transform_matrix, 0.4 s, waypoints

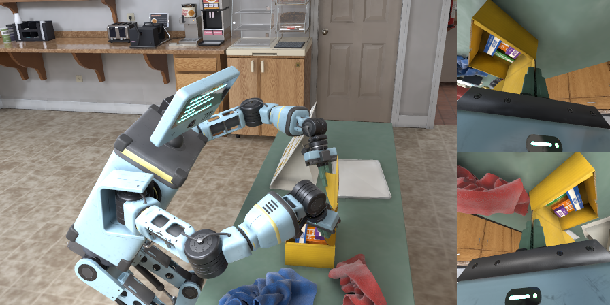R 655 -198 164, 25 47 -85, -87 50 1, 2. L 663 129 162, 23 -47 -85, 89 46 -1, 2. Base. Camera 608 -1392 952, -18 90 -40, 98 17 -5
right matrix: -0.427 -0.868 0.254 0.655 -0.731 0.497 0.468 -0.198 -0.532 0.015 -0.846 0.164; gripper: 0.002
left matrix: -0.395 0.889 0.231 0.663 0.757 0.457 -0.466 0.129 -0.520 -0.009 -0.854 0.162; gripper: 0.002
base: 0.000 0.000 0.000

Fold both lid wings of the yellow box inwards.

right matrix: -0.734 -0.518 0.440 0.631 -0.437 0.855 0.278 -0.177 -0.520 0.012 -0.854 0.164; gripper: 0.003
left matrix: -0.713 0.553 0.431 0.637 0.470 0.833 -0.290 0.104 -0.520 -0.004 -0.854 0.162; gripper: 0.003
base: 0.000 0.000 -0.001
